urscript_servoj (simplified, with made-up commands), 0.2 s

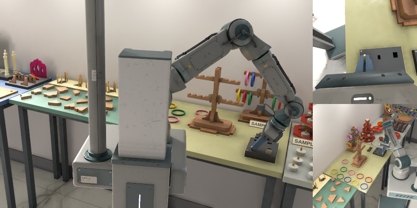R joints 56 54 -25 95 39 68 7, 249 -418 49, 16 48 -86, 94 -33 0, 4. Torso joints 513. Base. Camera -1018 -86 692, 93 6 -36, 8 -100 4
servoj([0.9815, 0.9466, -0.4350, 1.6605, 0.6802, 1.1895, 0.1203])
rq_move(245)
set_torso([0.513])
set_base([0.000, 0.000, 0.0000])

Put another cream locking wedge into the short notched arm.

servoj([0.9717, 0.9015, -0.4484, 1.6668, 0.6602, 1.2226, 0.1399])
rq_move(255)
set_base([0.000, 0.000, -0.0003])
